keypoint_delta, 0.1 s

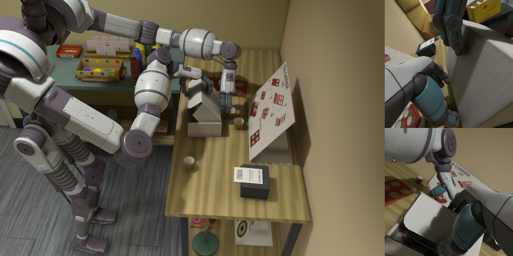R 25 1094 1352, 23 97 0, 97 -23 -1, 83, tips 21 6 153, 30 110 154, 6 111 155. L 152 1186 1378, -8 100 0, -7 -1 100, 78, tips 21 -9 153, 30 -107 154, 6 -107 154. Base. Camera 1279, 0 70 71, 100 0 0

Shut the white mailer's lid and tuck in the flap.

R504508499507500500498500500t500502500i500500500m500500500 L500500500500500505500500496t501500500i500501500m500501500 B500500500
